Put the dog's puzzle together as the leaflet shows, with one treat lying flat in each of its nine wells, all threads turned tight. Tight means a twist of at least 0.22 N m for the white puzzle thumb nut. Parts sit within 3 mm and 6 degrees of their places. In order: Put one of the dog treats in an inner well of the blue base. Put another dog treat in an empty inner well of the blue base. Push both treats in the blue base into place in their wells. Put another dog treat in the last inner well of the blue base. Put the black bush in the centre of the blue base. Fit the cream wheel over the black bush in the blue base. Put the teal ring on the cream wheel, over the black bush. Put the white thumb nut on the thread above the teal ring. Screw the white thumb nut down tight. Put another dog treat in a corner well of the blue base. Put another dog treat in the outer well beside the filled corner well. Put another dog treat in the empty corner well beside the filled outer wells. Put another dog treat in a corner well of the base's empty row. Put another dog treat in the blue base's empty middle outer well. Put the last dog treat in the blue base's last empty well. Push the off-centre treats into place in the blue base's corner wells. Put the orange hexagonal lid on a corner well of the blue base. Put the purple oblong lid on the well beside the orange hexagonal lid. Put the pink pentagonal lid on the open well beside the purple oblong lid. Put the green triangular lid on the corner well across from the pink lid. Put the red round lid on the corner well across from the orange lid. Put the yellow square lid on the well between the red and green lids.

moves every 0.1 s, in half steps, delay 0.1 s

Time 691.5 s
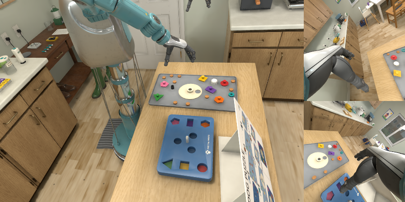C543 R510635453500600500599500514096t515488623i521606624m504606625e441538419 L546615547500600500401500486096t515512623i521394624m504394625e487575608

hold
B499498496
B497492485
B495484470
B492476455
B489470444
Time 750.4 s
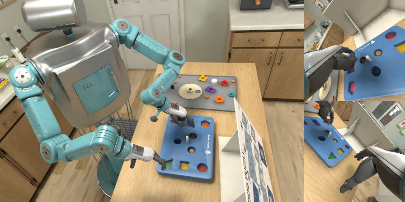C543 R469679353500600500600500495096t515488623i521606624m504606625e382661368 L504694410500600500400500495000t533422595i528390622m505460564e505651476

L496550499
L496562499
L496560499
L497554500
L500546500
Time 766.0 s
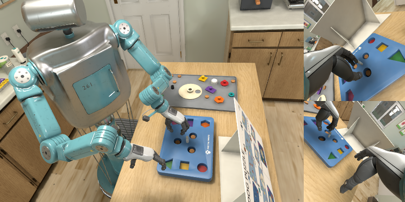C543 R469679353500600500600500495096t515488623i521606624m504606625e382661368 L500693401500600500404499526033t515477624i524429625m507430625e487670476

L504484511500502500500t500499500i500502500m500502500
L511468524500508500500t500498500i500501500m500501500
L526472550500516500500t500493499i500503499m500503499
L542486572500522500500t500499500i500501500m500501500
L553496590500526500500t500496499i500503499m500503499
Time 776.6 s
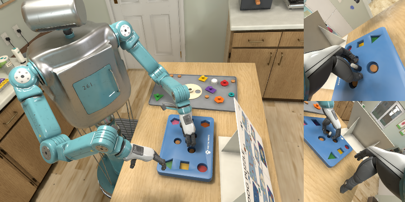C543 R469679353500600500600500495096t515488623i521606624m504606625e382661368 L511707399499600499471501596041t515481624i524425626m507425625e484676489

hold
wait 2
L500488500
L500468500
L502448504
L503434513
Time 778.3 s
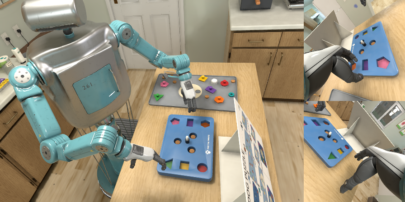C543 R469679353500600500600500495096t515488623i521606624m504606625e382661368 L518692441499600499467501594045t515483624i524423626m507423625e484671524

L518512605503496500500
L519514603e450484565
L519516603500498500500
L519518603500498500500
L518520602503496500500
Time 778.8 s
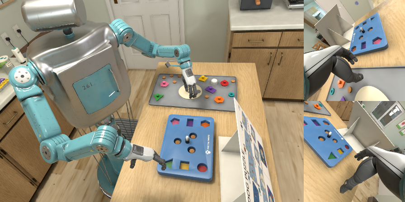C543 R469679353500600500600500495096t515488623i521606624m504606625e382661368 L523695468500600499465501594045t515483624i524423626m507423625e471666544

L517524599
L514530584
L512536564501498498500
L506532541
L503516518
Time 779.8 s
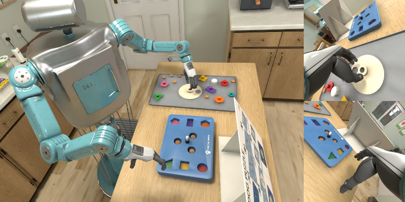C543 R469679353500600500600500495096t515488623i521606624m504606625e382661368 L527705494501600500463500593045t515483624i524423626m507423625e459663552

L500548497m500505500
L500528500t500495500i500506500m500505500
L500512500t500501500i500506500m500505500
Li500501500m500505500
Lt501491499i499504499m499503499
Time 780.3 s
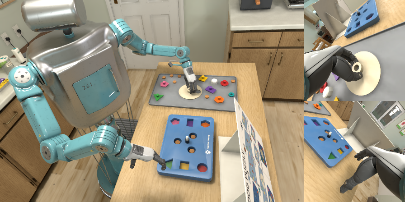C543 R469679353500600500600500495096t515488623i521606624m504606625e382661368 L527713494501600500463500593033t515479624i524431626m507430626e458665550

Lt502479495i498507497m499506497
Lt503471492i498512497m499509496
L500498500t502474492m500510496
L500484497t502475492i499514497m500512496
L498470490
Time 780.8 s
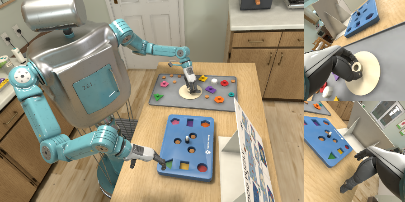C543 R469679353500600500600500495096t515488623i521606624m504606625e382661368 L527713494500600500463500593030t515475624i524431626m506430625e458665550

L495462468i498514496
L490460443
L487460417e533514475
L483464401
L482466392499498502500
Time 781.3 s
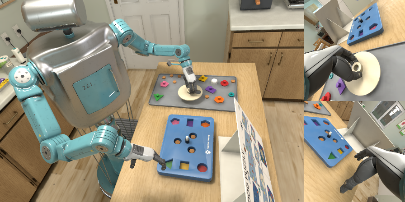C543 R469679353500600500600500495096t515488623i521606624m504606625e382661368 L525703480500600500463500593029t515475624i524432626m506430625e463666548

L480470391
L482472390
L482474390e551524425
L480478388e545524413
L478480387e539522405
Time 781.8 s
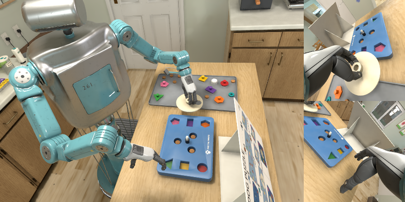C543 R469679353500600500600500495096t515488623i521606624m504606625e382661368 L520696451500600500462500592029t515475624i524432626m506430625e477671533

L480480388
L480482388
L481486387
L481488387500498500500
L480492391
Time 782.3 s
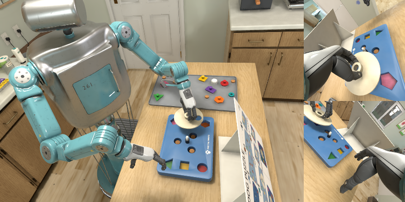C543 R469679353500600500600500495096t515488623i521606624m504606625e382661368 L515692420500600500462500592029t515475624i524432626m506430625e486675507

L480498398498500499500
L484510418
L490522443
L494532472
L499534492
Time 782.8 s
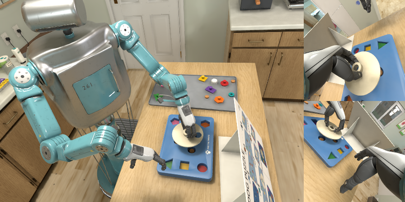C543 R469679353500600500600500495096t515488623i521606624m504606625e382661368 L511694399500600500461500592029t515475624i524432626m506430625e485674485

L499534502
L500528503
L500516503
L500506500
hold
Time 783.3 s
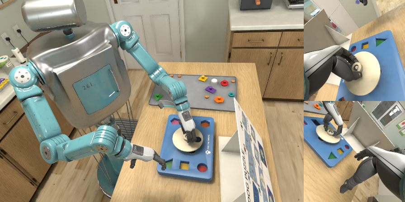C543 R469679353500600500600500495096t515488623i521606624m504606625e382661368 L511701399500600500461500592029t515475624i524432626m506430625e483676486

hold
hold
L500498500499498502500
L500498500497496503500
hold
L498500499
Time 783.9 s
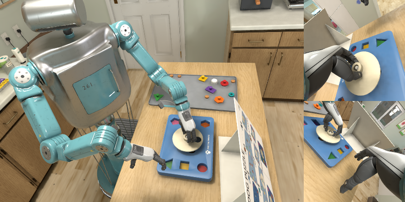C543 R469679353500600500600500495096t515488623i521606624m504606625e382661368 L511701398499600499460501592029t515475624i524432626m506430625e483676486

hold
hold
hold
L500506500
L500512500
L500512500
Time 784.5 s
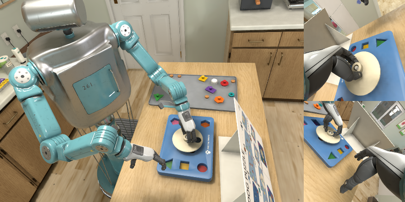C543 R469679353500600500600500495096t515488623i521606624m504606625e382661368 L511702398499600499460501592029t515475624i524432626m506430625e483676486

hold
L499500502
hold
hold
L500510500
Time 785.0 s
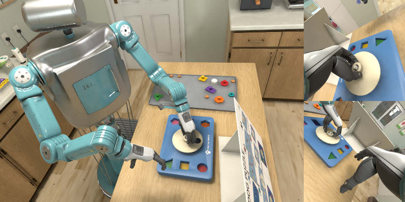C543 R469679353500600500600500495096t515488623i521606624m504606625e382661368 L511703398499600499460501592029t515475624i524432626m506430625e482677487

L500520500
L500520500
L500512500
L500506500
hold
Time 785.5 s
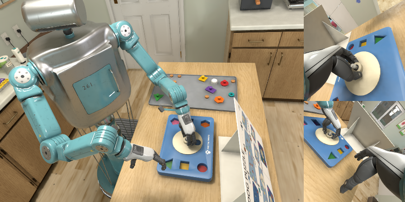C543 R469679353500600500600500495096t515488623i521606624m504606625e382661368 L511707398499600499460501592029t515475624i524432626m506430625e481677488

hold
Lt501487497i499507498m500506498
Lt500499500i500500501m500501500
Lt500501500i500499500m500499500
L500502500t500501500i500498500m500498500
Lt500501500m500498500
Lt500502500i500497500m500497500
Lt500505500i500494500m500495500
Li500495500m500497500
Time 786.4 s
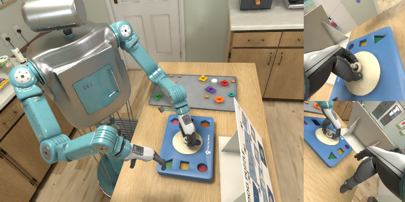C543 R469679353500600500600500495096t515488623i521606624m504606625e382661368 L511707398499600499460501592037t515479624i524428626m506427625e481678488

Lt501503500
hold
L500486500
L500462500
L500444500
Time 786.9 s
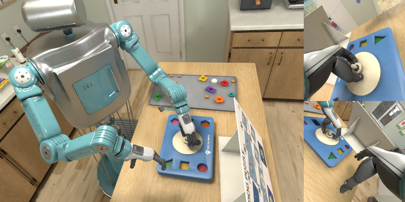C543 R469679353500600500600500495096t515488623i521606624m504606625e382661368 L511705398499600499460501592043t515482624i524424626m507424625e481677487

L500438500
L500452500500498500500
L500478500
L500494500
hold
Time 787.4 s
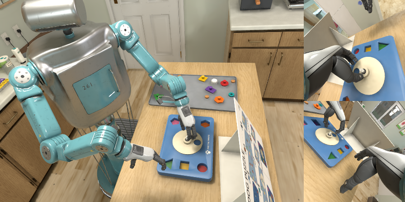C543 R469679353500600500600500495096t515488623i521606624m504606625e382661368 L511694398499600499459501591043t515482624i524424626m507424625e484675485

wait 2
Lt500503501i499496501m500504498
Lt500512501i497486501m499520487
Lt500522500i494478500m499527471
Lt500525498i493477498m500526456
Lt500519498i494484497m501512465
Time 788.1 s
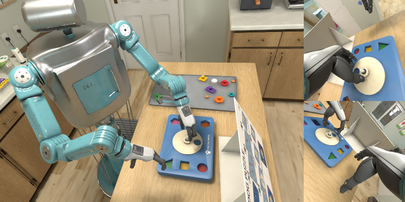C543 R469679353500600500600500495096t515488623i521606624m504606625e382661368 L511694398499600499459501591051t515493625i521411627m505443612e484675485

Lm501505479
Lt500504499i498497499m500501492
hold
L502498501t500494501i500503501
L508486506500498500500t500488501i500508501
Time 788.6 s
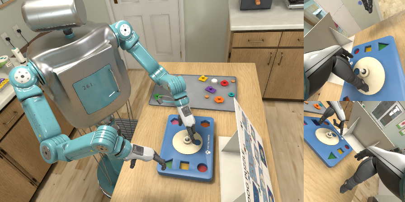C543 R469679353500600500600500495096t515488623i521606624m504606625e382661368 L511694398499600499459501591071t515512623i515395624m506456575e484675485

L517472517500492500500t500485500i500511501
L535476539500482500500t500487496i500512500
L553488559500472500500t500489490i500512492
L566500571502466501500t500488484i500513486e501506540
L570506575502464501500t501491486i501511483
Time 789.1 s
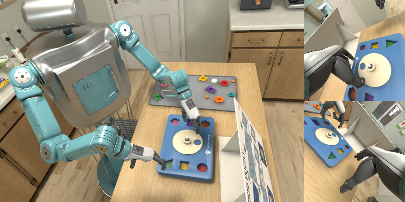C543 R469679353500600500600500495096t515488623i521606624m504606625e382661368 L518689406499600498448501586044t516493621i515411624m506456575e487674489

L571510578503462500500t500495492i501509489
L571512578501462498500t500496496i500503495
L571514578500462500500t499499500i499500500
L573516578503462500500t500493498i501505498m500500498
L572518576503464500500t500498500i500502500m500500499
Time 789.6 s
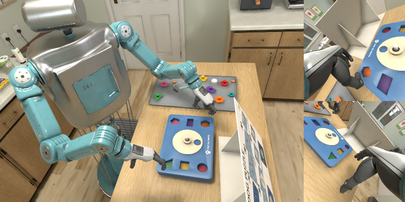C543 R469679353500600500600500495096t515488623i521606624m504606625e382661368 L537692427499600498422500563028t516483607i516424608m506456575e486675500

L572520576501464498500t501494498i501506498m500500498
L569520577501464498500t501502500i500498501m500500501
L571522578501462498500t500502500
L572522576501462498500
L572524576501462498500
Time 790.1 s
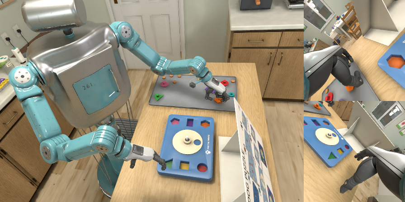C543 R469679353500600500600500495096t515488623i521606624m504606625e382661368 L556697448499600499406500533024t517480606i517426607m506456574e487674507

L572526576501462498500
L569528577500464500500
L569530574501464498500
L566534571501466498500
L553540559501472498500
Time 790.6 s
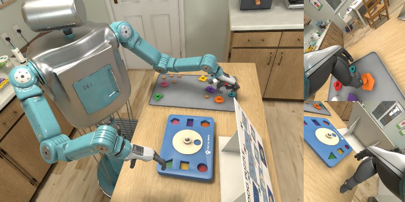C543 R469679353500600500600500495096t515488623i521606624m504606625e382661368 L575704468499600499400499500026t516481606i517425608m506456574e490672508

L538540542501472498500
L520526519501444498500
L507510503501408498500
L501500496501390498500
L498496496503394500500
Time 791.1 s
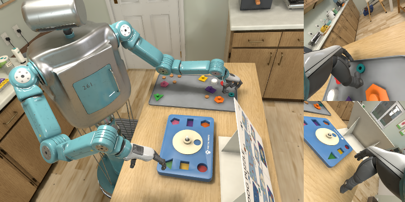C543 R469679353500600500600500495096t515488623i521606624m504606625e382661368 L583712478499600499412499453026t516481606i517425608m506456574e495669497

L498496496503434500500
L498496496503476500500
hold
hold
hold
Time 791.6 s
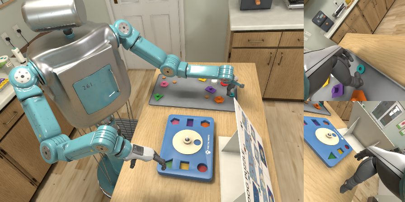C543 R469679353500600500600500495096t515488623i521606624m504606625e382661368 L583712478500600500445500416026t516481606i517425608m506456574e501661484

L501524498500494500500
L500546500500488500500
L500542500
L498526499
L500512500
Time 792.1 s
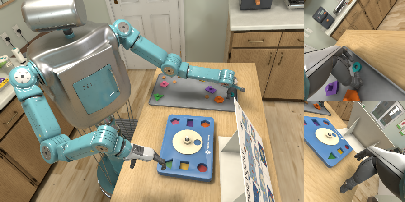C543 R469679353500600500600500495096t515488623i521606624m504606625e382661368 L583719478500600500450500414026t516481606i517425608m506456574e502658481

L500504500
hold
hold
Lt501496500i500505500
hold
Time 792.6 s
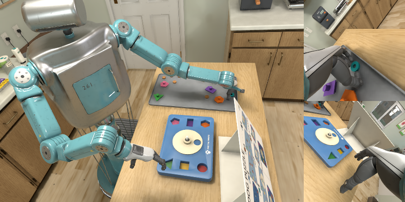C543 R469679353500600500600500495096t515488623i521606624m504606625e382661368 L583720478500600500450500414026t516481606i517425607m506456574e503658481

hold
Lt500498500i500504501
Li501504501
Lt500501500i501504500
Lt500504500i501505500
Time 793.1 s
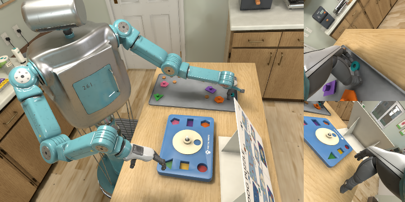C543 R469679353500600500600500495096t515488623i521606624m504606625e382661368 L583720478500600500449500414018t517477606i517432608m506456574e503658481

Lt500499500i500501500
Lt500495499i500501499m500500498
Lt501492499i500502499m500500497
L500496500i500503499m500500497
L500488500t501494499i501505499m500500497
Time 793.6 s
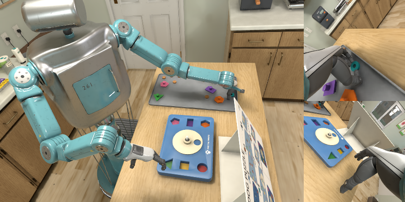C543 R469679353500600500600500495096t515488623i521606624m504606625e382661368 L583720477500600500449500414016t517476606i518433607m506456572e503658481

L497478495500502500500i501506498m500500497
L489470486500508500500m500500497
L474468471500516500500m500500497
L460468457500524500500
L449470446500530500500t500495498m500500497e456544516
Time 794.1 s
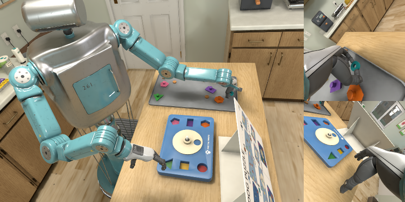C543 R469679353500600500600500495096t515488623i521606624m504606625e382661368 L579713473500600500443500418015t517475607i518433607m506456568e499663483

L442474438500536500500
L439476432500538500500m500500497
L436478430499538502500
L436478430500538503500
L437480431502540501500m500499498
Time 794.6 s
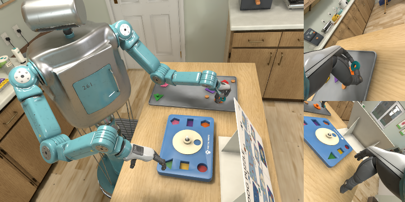C543 R469679353500600500600500495096t515488623i521606624m504606625e382661368 L563706456500600500419500442015t517475607i518433607m506456564e487673485

L437482431500540500500
L437484431499538502500
L437484431499538502500
L439486432499538502500e484508497
L437486431500538500500e490506500
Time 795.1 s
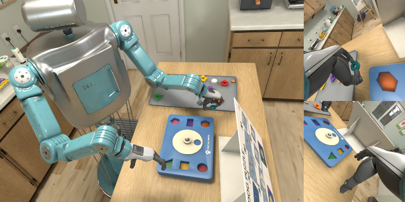C543 R469679353500600500600500495096t515488623i521606624m504606625e382661368 L547702437500600500403500474015t517475607i518433607m506455562e479678484

L439488432500538500500e502500504
L437490431499540502500e503498500
L439490432499540502500e498498490
L437490431499538502500e495498483
L437492431500538500500e510492488
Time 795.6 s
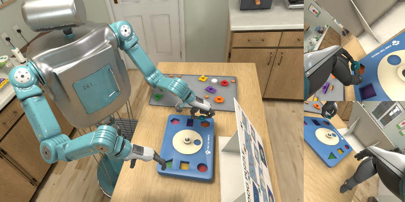C543 R469679353500600500600500495096t515488623i521606624m504606625e382661368 L530698419500600500401500510015t517475607i518433607m506455562e477679484

L437494431500538500500e512492489
L439498432499538502500e504494483
L444506439499534502500e509492486
L455518453499528502500e511492493
L473520470499518502500e504496498
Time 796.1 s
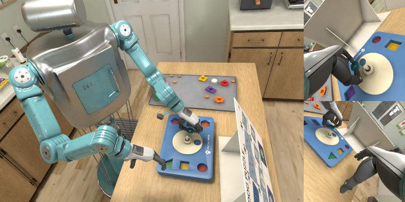C543 R469679353500600500600500495096t515488623i521606624m504606625e382661368 L514698401501600500409500542015t517475607i518433607m506455562e479677479

hold
L497504497500502500500
hold
hold
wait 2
L502504501
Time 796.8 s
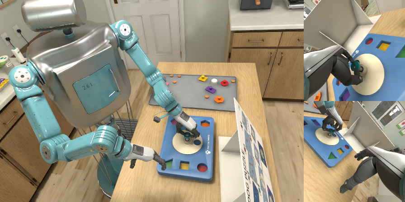C543 R469679353500600500600500495096t515488623i521606624m504606625e382661368 L512701399500600500412500547015t517475607i518433607m506455562e480676479

L502508501503500500500
hold
hold
hold
L497502500
L496504499
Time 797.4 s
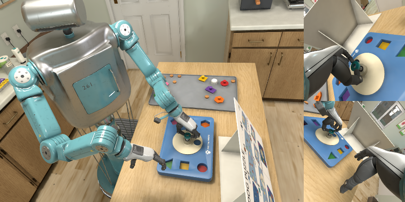C543 R469679353500600500600500495096t515488623i521606624m504606625e382661368 L512702399500600501412500547015t517475607i518433607m506455562e480676479

L497508500
L500510500
hold
L500502500
hold
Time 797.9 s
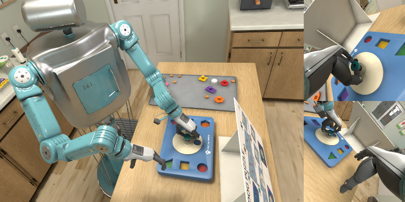C543 R469679353500600500600500495096t515488623i521606624m504606625e382661368 L512704399500600501412500547015t517475607i518433607m506455562e479677480

hold
L500514500
L500524500
L500524500
L500516500
hold
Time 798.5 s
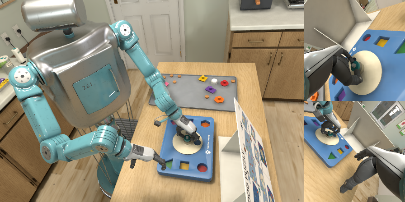C543 R469679353500600500600500495096t515488623i521606624m504606625e382661368 L512707399500600501412500547015t517475607i518433607m506455562e478677480

hold
hold
Lt499497499i500503500
Lt499500500i500501500
Lt500501500i500499500
Lt500502500i500499499
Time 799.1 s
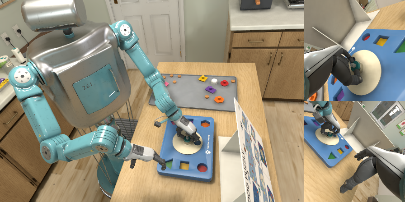C543 R469679353500600500600500495096t515488623i521606624m504606625e382661368 L512708399500600501412500547016t517475607i517433608m506455562e478677480

L500502500t500503500i500498499
Lt500504500i500497500
Lt499506500i499493500m500501504
Lt499504499i499495500m500501506
Lm500499507
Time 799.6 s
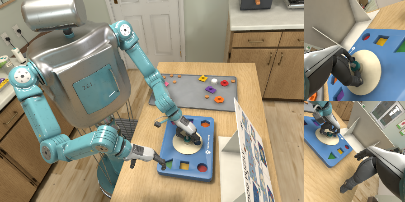C543 R469679353500600500600500495096t515488623i521606624m504606625e382661368 L512708399500600501412500547023t517480607i517429607m506455563e478677480

Lm500500506
L500486500m500500506
L500462500
L500444500
L500438500
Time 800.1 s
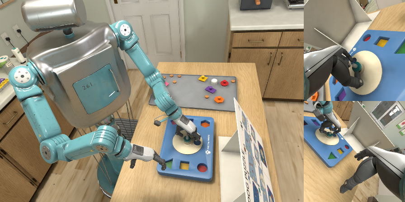C543 R469679353500600500600500495096t515488623i521606624m504606625e382661368 L512705399500600501412500547026t516482606i516425607m506456573e479677480

L500452500
L500476500
hold
hold
hold
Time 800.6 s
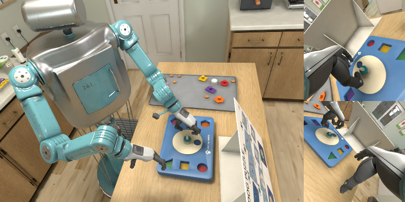C543 R469679353500600500600500495096t515488623i521606624m504606625e382661368 L512695399500600501412500547026t516482606i516425607m506456574e480675477

Lt501500501i500499502m500501501
Lt502504508i500492510m499500512
Lt501513516i501481517m498486535
Lt499523516i505474514m499463547
Lt498526509i507479506m501442538
Lt501519502m502455518
Lt499509499i504496499m502473502
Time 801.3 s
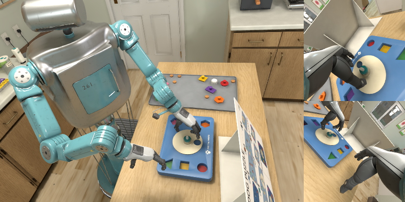C543 R469679353500600500600500495096t515488623i521606624m504606625e382661368 L512695399500600501412500547077t516503624i520398625m505425622e480675477

Li502498500m501487499
hold
hold
L504484508500498500500t499493501i500506501m500504500
L511470522500494500500t500488501i500512501m500510500
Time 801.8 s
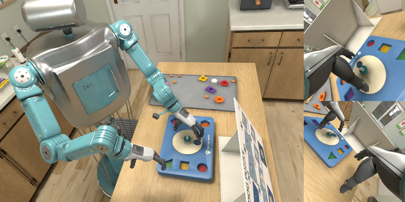C543 R469679353500600500600500495096t515488623i521606624m504606625e382661368 L512695399500600501412500547096t516512623i524394624m507394625e480675477

L525472546500488500500t500484501i500512501m500513500
L537482569500482500500t500487500i500512500m500513500
L544492585500476500500t500487500i500512500m500513500e516506557
L547496595500474500500t500487500i500511500m500512500e515504564
L550500597500472500500t500492500i500512500m500512500
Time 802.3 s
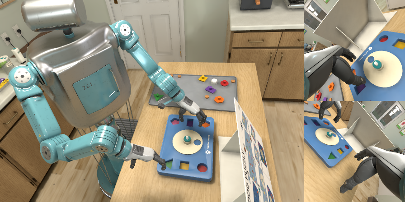C543 R469679353500600500600500495096t515488623i521606624m504606625e382661368 L519690413500600501406500535067t515493624i524412625m507411625e483676485

L551502598500472500500t500495500i500505500m500505500
L550504597501474498500t500497500i500505500m500505500
L550506597501474498500i500501500m500501500
L550508597500474500500t500494500i500503500m500503500
L550508597500472500500t500501500i500501500m500501500
